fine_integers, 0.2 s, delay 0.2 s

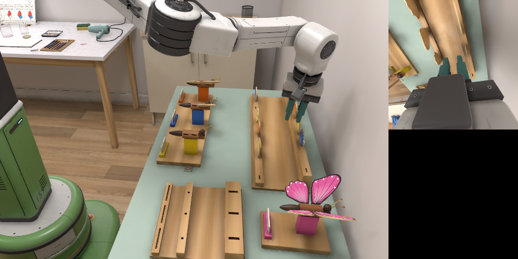R 887 -131 157, -5 16 -99, 96 -26 -9, 20. Base. Camera 630 -910 638, -2 83 -56, 100 2 -2
88737,-13131,15691,-23711,-18042,-885,1970,0,0,0

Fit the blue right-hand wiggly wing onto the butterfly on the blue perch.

91934,-13959,14143,-23062,-20426,-866,1970,0,3,3
